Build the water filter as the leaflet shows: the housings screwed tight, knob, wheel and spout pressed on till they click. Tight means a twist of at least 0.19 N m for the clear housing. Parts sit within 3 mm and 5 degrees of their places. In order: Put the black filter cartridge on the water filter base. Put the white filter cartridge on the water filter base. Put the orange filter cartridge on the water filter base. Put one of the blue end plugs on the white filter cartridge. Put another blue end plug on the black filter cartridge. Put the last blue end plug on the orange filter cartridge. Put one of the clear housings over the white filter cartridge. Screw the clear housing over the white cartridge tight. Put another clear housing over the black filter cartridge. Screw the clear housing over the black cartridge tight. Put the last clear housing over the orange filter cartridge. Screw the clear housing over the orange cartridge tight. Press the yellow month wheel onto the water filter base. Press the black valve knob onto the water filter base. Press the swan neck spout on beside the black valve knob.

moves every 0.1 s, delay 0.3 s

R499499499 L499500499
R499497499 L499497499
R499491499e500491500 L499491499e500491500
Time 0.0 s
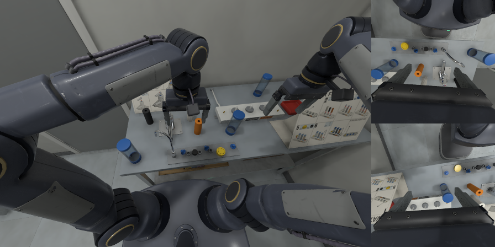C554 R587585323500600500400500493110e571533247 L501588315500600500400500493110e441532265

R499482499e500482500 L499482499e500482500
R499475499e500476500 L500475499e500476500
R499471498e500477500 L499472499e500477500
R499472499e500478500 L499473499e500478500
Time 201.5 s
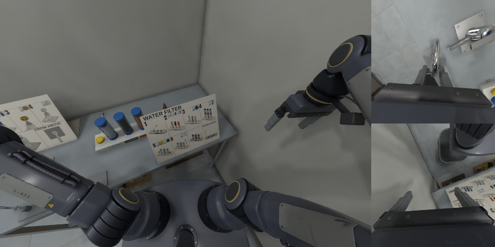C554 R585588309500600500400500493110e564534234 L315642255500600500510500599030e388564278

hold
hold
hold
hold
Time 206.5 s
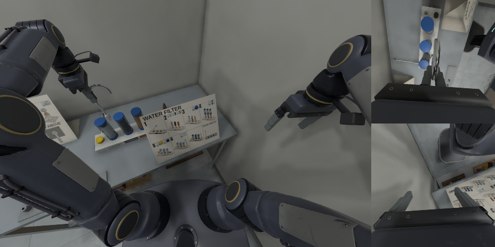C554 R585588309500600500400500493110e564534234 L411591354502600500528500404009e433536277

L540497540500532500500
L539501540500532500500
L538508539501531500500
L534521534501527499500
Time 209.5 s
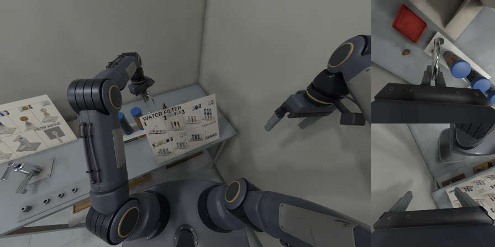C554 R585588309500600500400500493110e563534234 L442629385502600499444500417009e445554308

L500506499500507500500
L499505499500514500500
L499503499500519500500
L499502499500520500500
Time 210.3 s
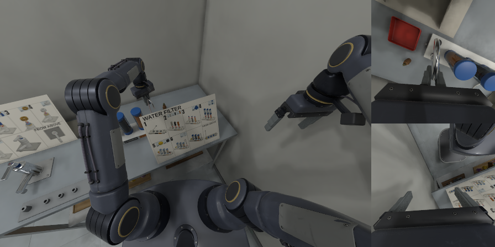C554 R585588309500600500400500493110e563534234 L444634384502600499422501438009e444554309

L500501498500512501500
hold
hold
hold
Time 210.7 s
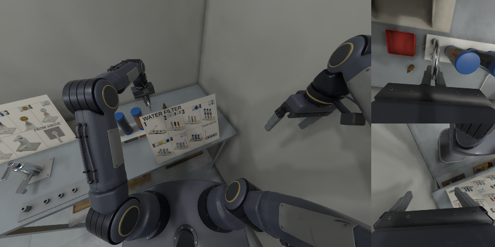C554 R585588309500600500400500493110e563534234 L444635384501600499409501459009e442555309

L499504499
L499509498
L500513498
L500514498
L499518499
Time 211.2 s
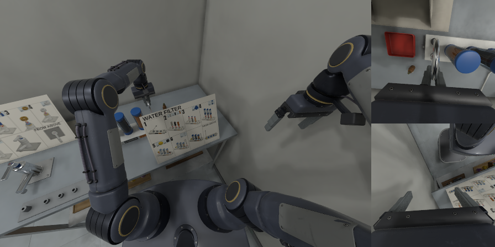C554 R585588309500600500400500493110e563534234 L444636384501600499409501459009e442555309

L498521498
L498522498
hold
L498519498500501499500
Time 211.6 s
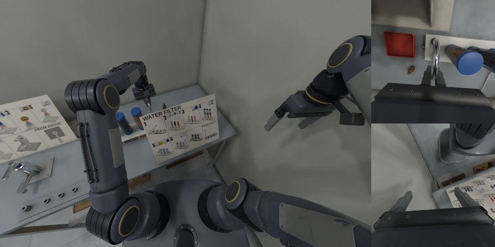C554 R585589309500600500400500493110e563534235 L444637385501600499409500459009e442556311

hold
hold
L498506498499500500500
L498500498
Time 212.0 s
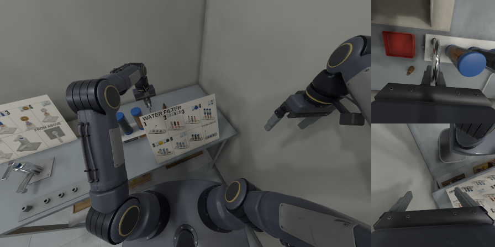C554 R585589309500600500400500493110e563534234 L444639384501600500409500459009e442556311

L498498498
hold
L498497498
hold
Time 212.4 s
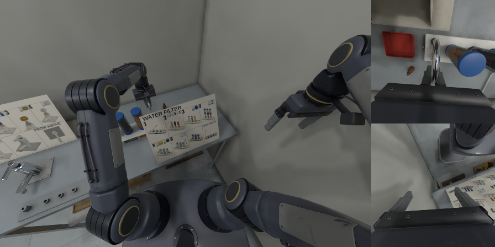C554 R585588309500600500400500493110e563534234 L445639384501600499409500459009e442555309

hold
L498498498499500499516
hold
hold
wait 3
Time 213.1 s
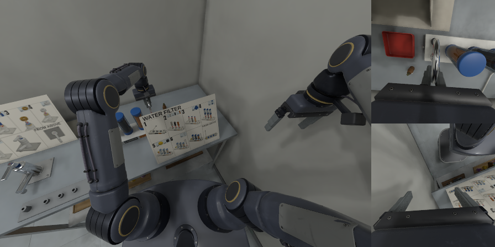C554 R585588309500600500400500493110e563534233 L444639384501600499409500459013e442555309

hold
L500499499
hold
hold
hold
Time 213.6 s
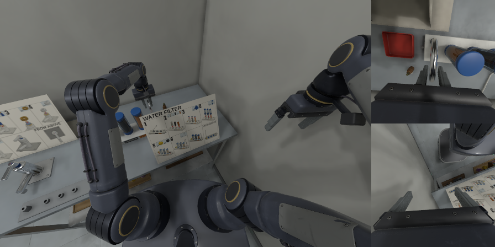C554 R585588309500600500400500493110e563534234 L444638384501600498409501459025e442556310

L500488499500500500505
L500476499500500500514
L500463499
L500457498500500500522
L500455499
L500456499500500500504
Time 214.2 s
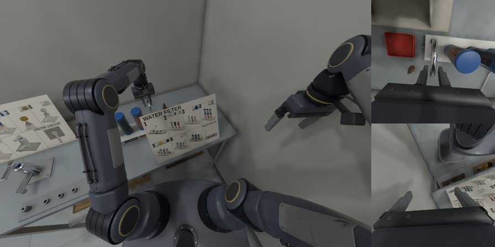C554 R585588309500600500400500493110e563534234 L444632384501600498409501459025e442554308

L500468499
L500478499
L499490499
hold
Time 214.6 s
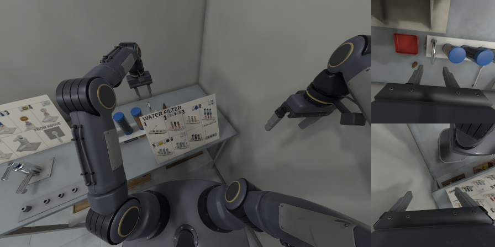C554 R585588309500600500400500493110e563534234 L444615384501600498409501459050e442552306

hold
hold
hold
hold
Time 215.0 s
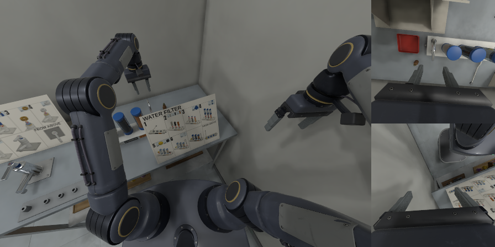C554 R585588309500600500400500493110e563534234 L444611384501600498409501459050e442552306

hold
hold
hold
hold
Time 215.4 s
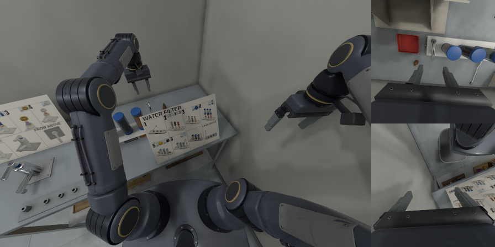C554 R585588309500600500400500493110e563534234 L444611384501600498409500459050e442552306

hold
hold
hold
hold
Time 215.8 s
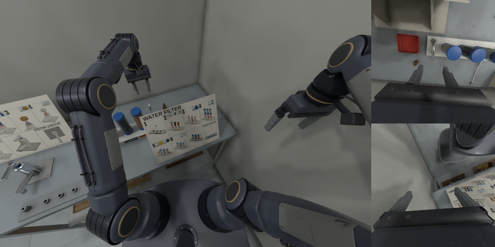C554 R585588309500600500400500493110e563534234 L444611384501600498409500459050e442552306

done
